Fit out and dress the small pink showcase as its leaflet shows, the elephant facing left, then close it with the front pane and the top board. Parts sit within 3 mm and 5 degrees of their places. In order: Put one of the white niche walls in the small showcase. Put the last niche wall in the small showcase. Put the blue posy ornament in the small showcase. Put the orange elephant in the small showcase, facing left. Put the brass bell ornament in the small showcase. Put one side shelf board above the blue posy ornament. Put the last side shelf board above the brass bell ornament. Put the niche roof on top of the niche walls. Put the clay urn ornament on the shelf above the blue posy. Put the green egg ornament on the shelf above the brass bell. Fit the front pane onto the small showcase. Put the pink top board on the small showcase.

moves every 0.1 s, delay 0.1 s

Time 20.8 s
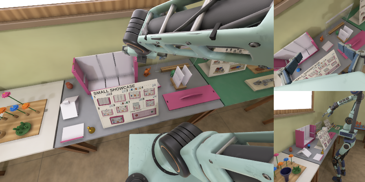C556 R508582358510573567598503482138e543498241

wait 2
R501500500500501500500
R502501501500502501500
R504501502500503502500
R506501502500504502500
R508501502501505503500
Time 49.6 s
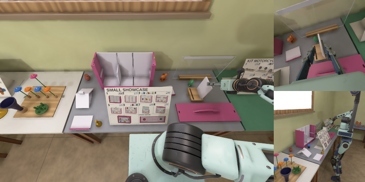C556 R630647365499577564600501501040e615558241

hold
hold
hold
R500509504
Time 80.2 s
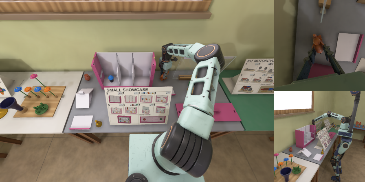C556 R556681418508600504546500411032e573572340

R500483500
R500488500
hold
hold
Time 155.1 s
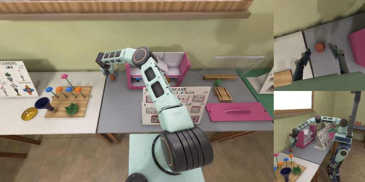C556 R441684417500594534600500501077e507582348

R500516504
R500513503
R500508501
hold
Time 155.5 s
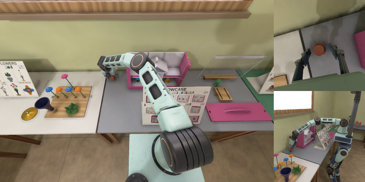C556 R441692418500594534600500501077e505589347

hold
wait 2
R500500500500500500465
hold
hold
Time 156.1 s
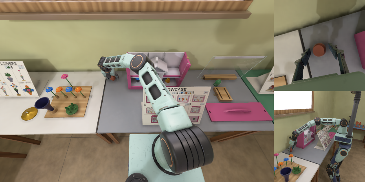C556 R441693418500594534600500501077e505589347

hold
hold
hold
hold
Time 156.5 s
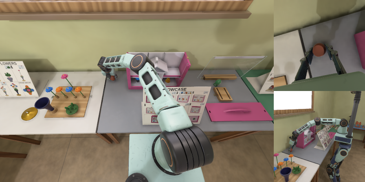C556 R441693418500594534600500501049e505589347

hold
R500496500500500500490
R500490500
R500483501
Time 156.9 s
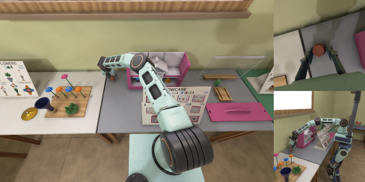C556 R441691418499594534600500501049e506587347

R500479501
R500480500
R500483500
R500489499
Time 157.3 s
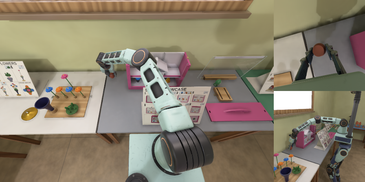C556 R441683419499594535600500501049e507583348

R500495500
hold
hold
hold
R501494491500496500500
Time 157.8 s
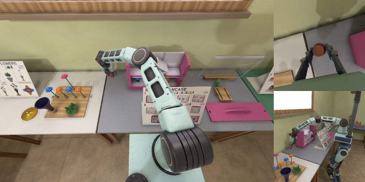C556 R441681418500594534600500501049e507581348

R503489481500492500500
R508483470500487500500e530472504
R510480462499484500500
R513478458499482500500
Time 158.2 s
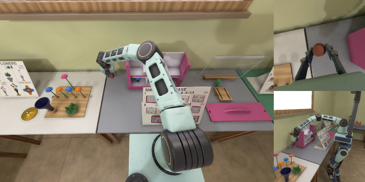C556 R442677411495594535599500513049e515573349

R515477457499481500500
R519476456499481500500
R523475458499482500500
R527475461499483500500e542471486
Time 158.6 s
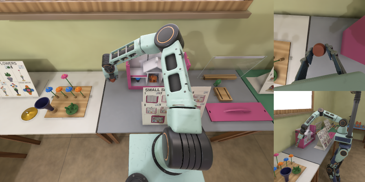C556 R449667392486593533592500540049e531556346

R532475465499484500500
R539475471498485500500
R542476478498487500500
R546477487499489500500e549481472
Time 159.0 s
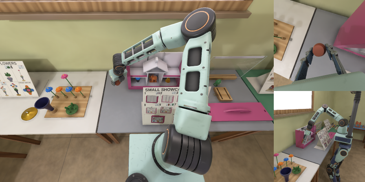C556 R463656376478593529579500561049e550542338

R548479495499491500500e549488471
R549482506499493500500e547496473
R547484517499494500500e543505477
R540489531499494499500e534516489
